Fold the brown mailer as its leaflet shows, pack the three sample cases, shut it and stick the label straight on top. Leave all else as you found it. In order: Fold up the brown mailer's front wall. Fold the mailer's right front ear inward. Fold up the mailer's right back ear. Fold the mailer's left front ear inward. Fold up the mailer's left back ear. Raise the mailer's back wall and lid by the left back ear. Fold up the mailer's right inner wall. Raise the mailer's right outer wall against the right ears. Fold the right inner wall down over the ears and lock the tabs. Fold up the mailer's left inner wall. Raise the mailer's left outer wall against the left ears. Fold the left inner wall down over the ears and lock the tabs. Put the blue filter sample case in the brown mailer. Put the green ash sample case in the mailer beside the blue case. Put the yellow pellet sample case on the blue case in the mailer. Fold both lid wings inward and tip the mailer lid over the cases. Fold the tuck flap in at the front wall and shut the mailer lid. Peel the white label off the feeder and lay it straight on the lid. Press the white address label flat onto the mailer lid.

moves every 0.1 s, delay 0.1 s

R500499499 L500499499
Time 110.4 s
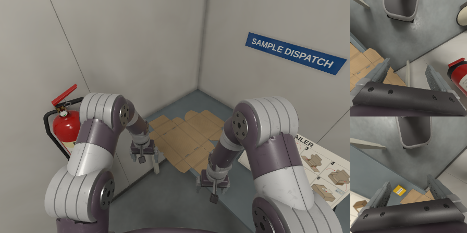C544 R534680325500600501400500504094e538556304 L462679361500600500400500504094e458565321

B502502497
B506509490
B513518480
B520527470
B527534460
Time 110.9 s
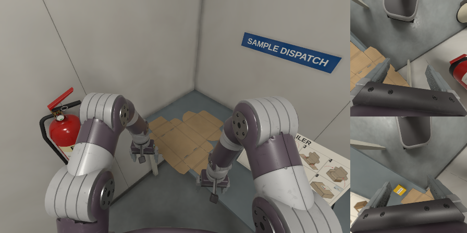C544 R533680326499600501400499504094e537556305 L462679362499600501400499504094e457565321

B532540452
B536545446
B540549442
B542552439
B543553437
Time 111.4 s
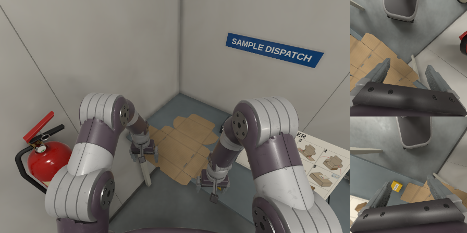C544 R534680326500600501400500504094e538556305 L462679362500600500400500504094e458565321

B542552437
B541550440
B538547444
B534543450
B529537457
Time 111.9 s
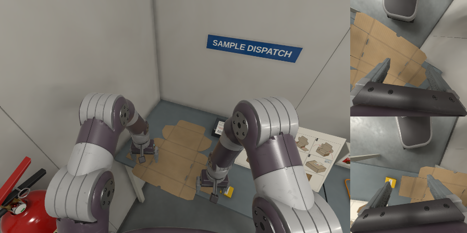C544 R535680325500600500400500504094e540556303 L463679361500600500400500504094e460565318

B523530465
B516521474
B509513485
hold
hold
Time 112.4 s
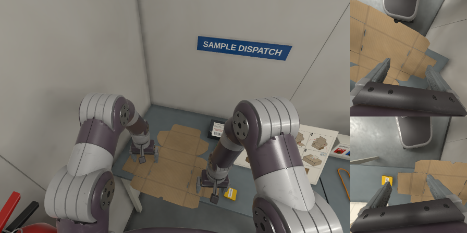C545 R535680324500600500400500504094e539556303 L463679360500600500400500504094e460565319

hold
hold
hold
hold
hold
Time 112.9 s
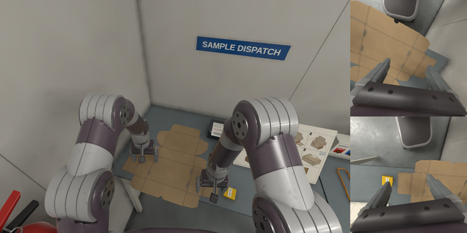C544 R534680325500600501400500504094e538556304 L462679361500600500400500504094e458565321

hold
R505510517502503500460 L496510515502503500460
R509521536503506500460 L491522531503506500460
R510527545503507501460 L489528540504507500460
R510527545504507501460 L490527540504507500460
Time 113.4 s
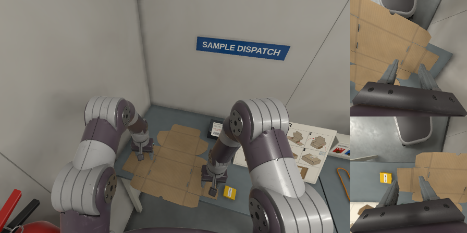C544 R536686335500600503400499510049e539561311 L460685370500600503400500510054e457571326

R511525543505507500461 L490526538504508500460
R512524542505508500500 L490525537505508501482
R511525543505508500500 L489526537505507501500
R511526543504507500500 L489526538505507501500
R511525543504507500500 L490526537505507501500
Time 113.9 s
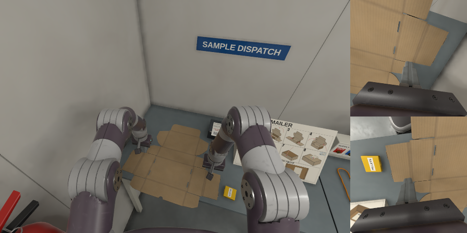C544 R542700358500600509403498523000e543577324 L454700390500600509403498523000e454590336

R510522538505507501500 L491523533505507501500
R507513524 L494514521
R503505510502502500500 L497505509503502500500
R501500503 L499499503
L500499500
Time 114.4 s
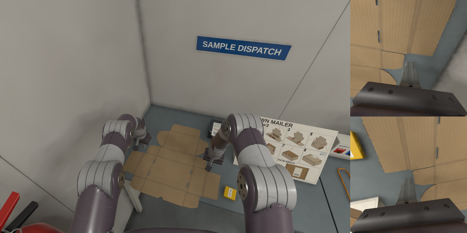C545 R545708371500599513405496530000e546589329 L451708401500599513405496530000e452607339

hold
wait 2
L500499499
hold
hold
L500498498
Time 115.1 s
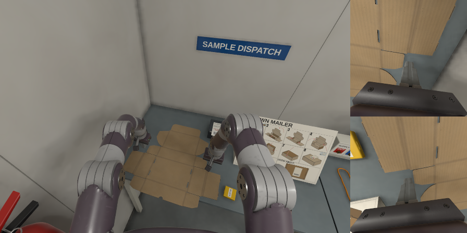C544 R545708372500599514405496531000e546590330 L451708402500599514405496531000e452607340

R500498498
hold
hold
hold
R493501476497500500500 L500502499
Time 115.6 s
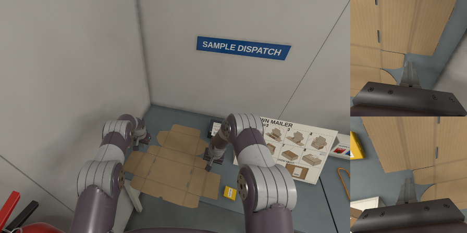C544 R545708371500599514405496531000e546589330 L451708402500599514405496531000e452607340

R486501453493500500500 L500504499
R482501444491500500500 L500505499
R482501443491500500500 L499505500
R482502443491499499500 L500506500
R483502444491499499500 L500506500
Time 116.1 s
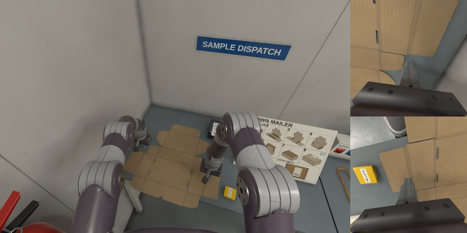C544 R540709354500600505405499531000e541585327 L451710402500599514405496531000e452610340

R485504450491500499500 L500506500
R487507459493500499500 L499505500
R492513474496500499500 L500505501
R496517487 L500506500
R498515496499500500500 L501506499
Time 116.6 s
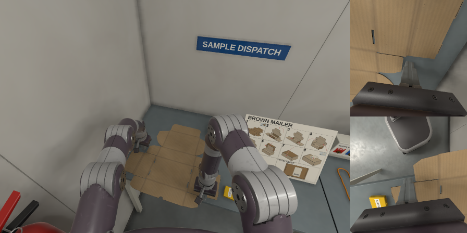C544 R532713328502600491405505530000e532586324 L451714403500599514405496531000e452614340

R500511499 L501507498
R500507502 L501507496
R501505503 L500505494500499500500
R504503507500498501500 L498502492500497500500
R508501510500496501500 L496501489500495500500
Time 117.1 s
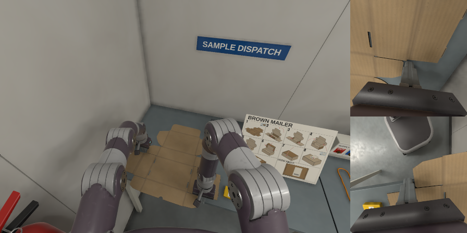C544 R531719328502599490405505530000e531592326 L451718402500599514405496530000e452616340

R514501516500492501500 L494501485499492499500
R519501520500489502500 L492501483499490499500
R519501522500488502500 L492501482499488499500
R518501522500488502500 L493501482499488499500
R514501517500491501500 L495501485499491499500
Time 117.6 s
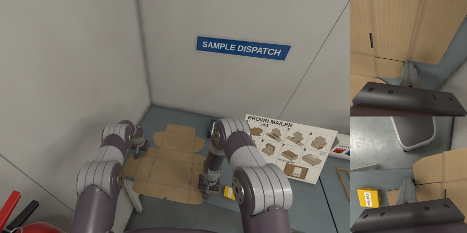C544 R538719337501599489401502515000e539593329 L447718396500599515401497515000e450611340

R509501512501494500500 L496501489499494500500
R505501506 L498501492499497500500
R503501502500499500500
hold
hold
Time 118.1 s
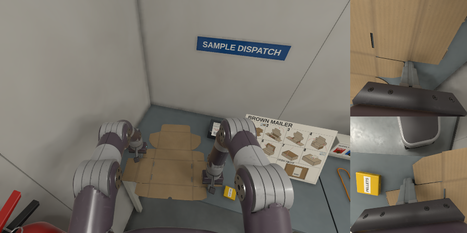C544 R542719343500599490400501505000e543594330 L446718392500599514400499505000e449608339

R497482496501499499500 L500481496
R493467492501498499500 L502463494500502500500
R489470491501493500500 L506465495500508500500
R487484492502488501540 L511482494499514500500
R486494496502485501540 L514494496499518499500
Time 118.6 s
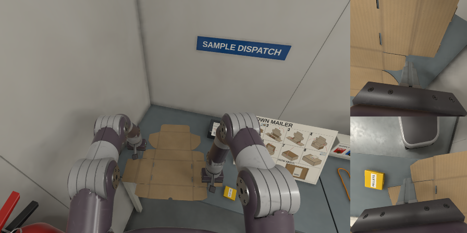C544 R540709341501600491400501500000e541585326 L447708390500599514400499510000e449598337

R486498498502484501540 L516498497499519499540
R486498497502484502527 L516499497500520499540
R486498496503484502500 L516498496500520499540
R486498497503483501500 L516498495500519498520
R486498497503483501500 L516498495500519498500
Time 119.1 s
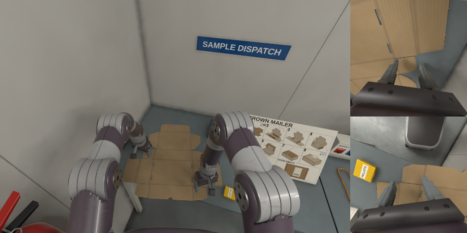C544 R533708339501600495403499474067e535583324 L454706388505599512408500540053e452596336

R486499497503484501500 L516498495500519499500
R486499497503484501500 L515499495500519499500
R487498497503484501500 L515499495500519498500
R486498497503484501500 L516499495501519498500
R486499497503483501500 L516498495501519498500
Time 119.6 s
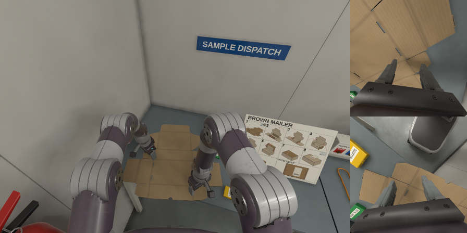C544 R524707338500600501418501443067e529582322 L463706386512599508431502572060e455596336

R486499497503483501500 L515498495501519498500
R486498497503484501500 L515498496501519498500
R486498497503484501500 L516498496501519498500
R486499496503484500500 L516499495501519498500
R486499497503484500500e488499499 L515499495502519498500e503503499
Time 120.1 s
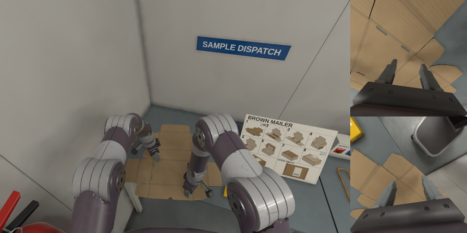C544 R517707337498600506439504421067e523581320 L472706384518598504461503592060e458597336

R485498497503484500500e488499499 L516499495502519497500
R485499496503483500500e489500496 L516498495502519497500
R486499496504483500500e490500495 L515499495501518497500
R486498497504484500500e490499495 L514501495501517498500
R486498498504485499500 L509516497501511499500
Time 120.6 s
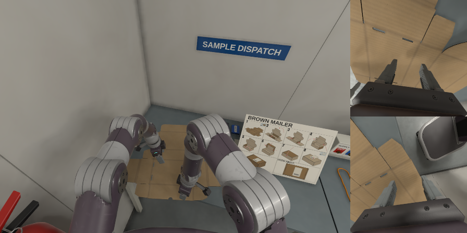C544 R509706336495599511466508406067e518581317 L480706382523597500495501600060e461598335

R487499497504485497500 L503531498501504499500
R488498499506486494500 L500528499
R492498499507488492500 L499517499
R496499499505492494500 L500510499
R498499498 L500508499
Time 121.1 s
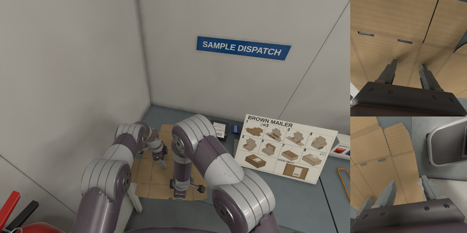C544 R503706335499598519492519402067e508580315 L482716381524597499505500600060e463608337

R499499499
hold
hold
hold
hold
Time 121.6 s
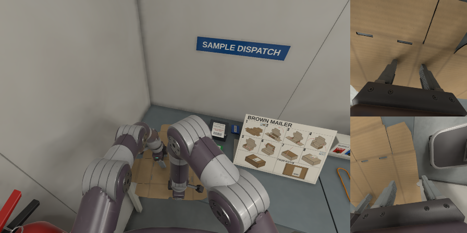C544 R502705336501598521495521402067e506580316 L482717383524597499505500600060e462609338

R500500501
hold
hold
hold
R499515500506500499500 L501510498
R497529499512501499500 L501511498
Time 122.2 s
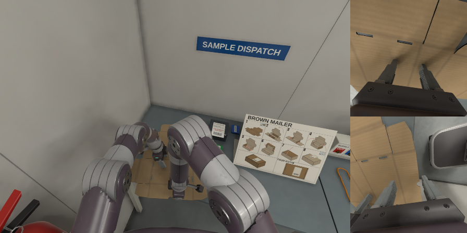C544 R501706336501598522495522403067e506580316 L482717383524597499505500600060e462609338

R497529501511501499500 L500512498
R499521505506500500500
R501513508
R501506509
R500499508
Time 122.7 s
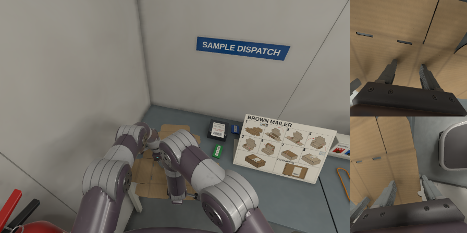C544 R501718338502594534495534406067e501594317 L482717383524597499505500600060e462610338

R500495506
R500491506
R500488507501500500500
R499485508
R499483510501500501500
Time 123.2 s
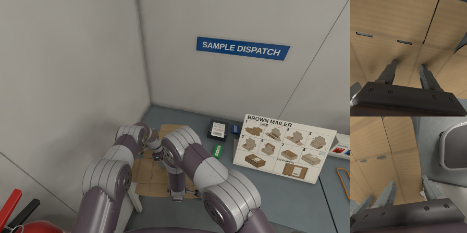C544 R501714340502594533495533406069e502591318 L482717383524597499504499600060e462610339

R498482512499499505500
R496483513496498508485
R496484515494498509500
R498485518493499508486
R501487520494500504500
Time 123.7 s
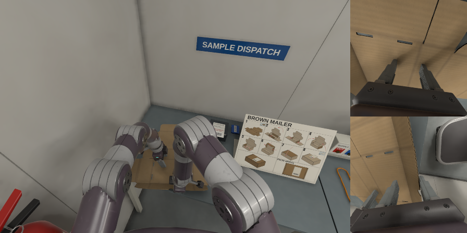C544 R500706344491596526495525403042e510583319 L482717383524597500504499600060e462610338

R503490522494501500485
R503495522495501498500
R503501523495501497500
R502505523496501497500
R502509522496501498500
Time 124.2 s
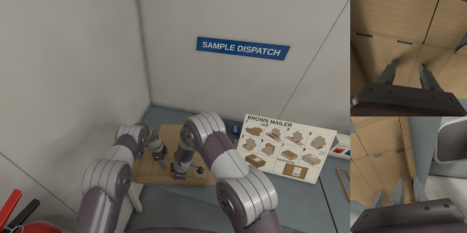C544 R501703354492598516495516401027e516581323 L482717383524597500504499600060e462610338

R501512521498500499500
R501515520
R501516516
R501515512
R501515509
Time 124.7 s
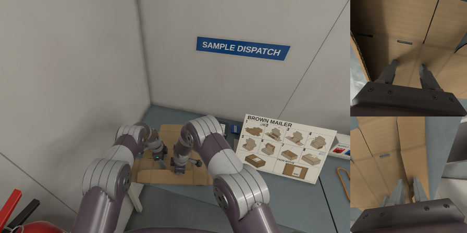C544 R502709364495599512494511401027e518590328 L482717384524597500504499600060e462610339

R501517509
R501517508
R501517507
hold
hold
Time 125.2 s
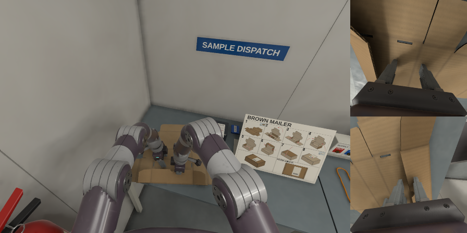C544 R502711366495599511494511401028e518593330 L482717384524597500505499600059e462610340

hold
hold
hold
hold
hold
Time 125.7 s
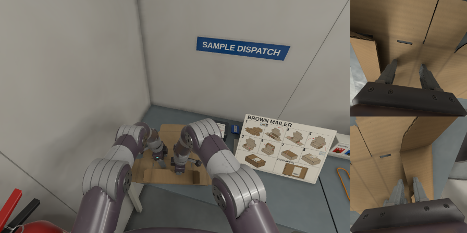C544 R502713366495599512494511401027e518595329 L482717384524597500505499600059e462610339

hold
hold
hold
hold
hold
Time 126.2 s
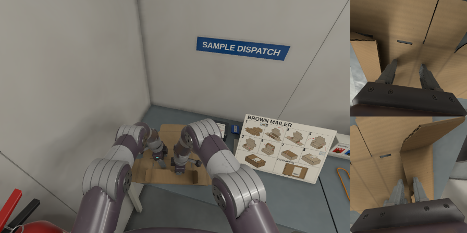C544 R502713366495599512494512401027e518595330 L482717384524597500505499600059e462610339

hold
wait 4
R501485490
R503465479
R507456473
R512457472
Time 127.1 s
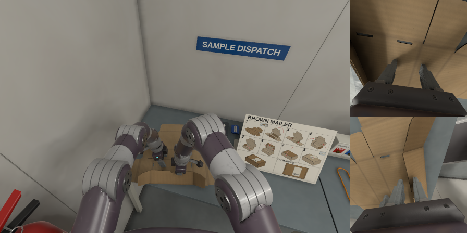C544 R503703360494599513494513401026e518587326 L482717383524597499505500600059e462609338

R522466469501500500500
R530477466501500500484
R533491465501500499500
R533503467
R531513470501500499500
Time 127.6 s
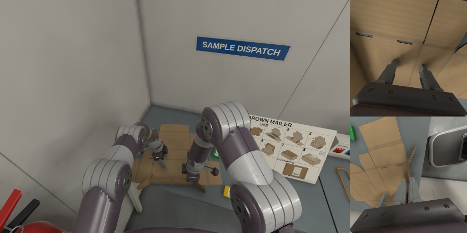C544 R516691344494599516494515401010e525568317 L482717383524597499505499600059e462610338

R527516474501500499500
R517512483
R508506493
R502502497
hold
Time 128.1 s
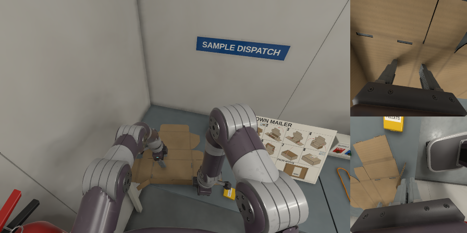C544 R526697334495598517494517402010e530571318 L482717383524597499505499600059e462610338

R500500500
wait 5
R499501501
hold
R500500501
R500500501
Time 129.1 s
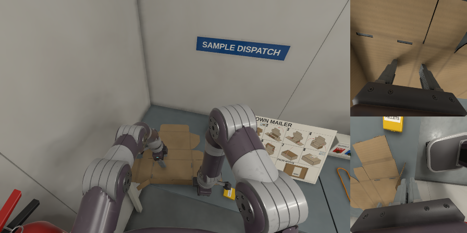C544 R526697334495598517494517402010e530571319 L482717383524597499505499600059e462610338

hold
R500504501
R503523503500499499500
R506542507500498499500
R511543514
R514533521500499499540
